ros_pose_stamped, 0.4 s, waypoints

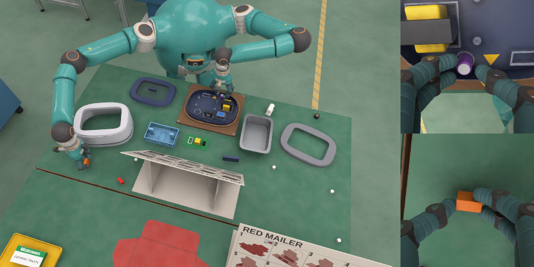R 524 -581 27, 0 0 -100, -99 14 0, 19, tips 0 -19 145, 12 15 146, -12 19 147. L 337 67 57, 1 4 -100, -57 -82 -4, 19, tips 0 17 146, 12 -18 146, -12 -20 147. Base. Camera 1138 -245 1100, -50 13 -86, 25 97 0
right_pose: {position: {x: 0.5242, y: -0.5807, z: 0.0265}, orientation: {x: 0.655, y: -0.756, z: -0.002, w: 0.001}}
right_gripper: {position: 0.0194}
right_thumb: {thumb_x: 0.0000, thumb_y: -0.0195, thumb_z: 0.1450}
right_index: {index_x: 0.0115, index_y: 0.0146, index_z: 0.1457}
right_middle: {middle_x: -0.0115, middle_y: 0.0195, middle_z: 0.1465}
left_pose: {position: {x: 0.3374, y: 0.0673, z: 0.0573}, orientation: {x: -0.953, y: 0.301, z: -0.001, w: 0.019}}
left_gripper: {position: 0.0194}
left_thumb: {thumb_x: 0.0000, thumb_y: 0.0175, thumb_z: 0.1459}
left_index: {index_x: 0.0115, index_y: -0.0183, index_z: 0.1463}
left_middle: {middle_x: -0.0115, middle_y: -0.0197, middle_z: 0.1472}
base: {forward: 0.0000, left: 0.0000, turn_left: 0.000}

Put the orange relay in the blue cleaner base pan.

right_pose: {position: {x: 0.5242, y: -0.5809, z: 0.0262}, orientation: {x: 0.651, y: -0.759, z: -0.002, w: 0.001}}
right_gripper: {position: 0.0050}
right_thumb: {thumb_x: 0.0000, thumb_y: -0.0125, thumb_z: 0.1427}
right_index: {index_x: 0.0115, index_y: 0.0121, index_z: 0.1451}
right_middle: {middle_x: -0.0115, middle_y: 0.0105, middle_z: 0.1435}
left_pose: {position: {x: 0.3373, y: 0.0673, z: 0.0693}, orientation: {x: -0.953, y: 0.301, z: 0.001, w: 0.014}}
left_gripper: {position: 0.0198}
left_thumb: {thumb_x: 0.0000, thumb_y: 0.0179, thumb_z: 0.1459}
left_index: {index_x: 0.0115, index_y: -0.0177, index_z: 0.1462}
left_middle: {middle_x: -0.0115, middle_y: -0.0184, middle_z: 0.1462}
base: {forward: -0.0006, left: -0.0004, turn_left: 0.001}
